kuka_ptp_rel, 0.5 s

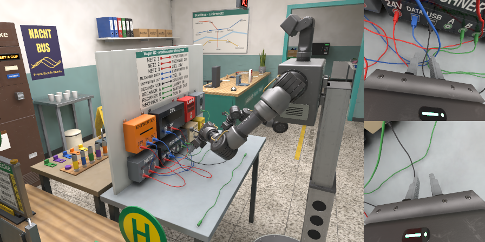R joints 12 12 -22 105 -7 -91 45, 533 -223 954, 42 -12 -90, -26 -96 0, 27. L joints 38 17 -57 86 -27 -71 85, 618 112 950, 61 2 -79, 3 -100 -1, 27. Torso joints 934. Base. Camera -69 1347 1622, 49 -81 -32, -86 -51 -3

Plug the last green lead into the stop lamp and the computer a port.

R: PTP_REL {A1 0.04, A2 -0.04, A3 0.04, A4 -0.21, A5 -0.01, A6 0.12, A7 -0.04}
L: PTP_REL {A1 -7.59, A2 5.11, A3 -2.17, A4 17.32, A5 1.05, A6 -9.96, A7 3.44}
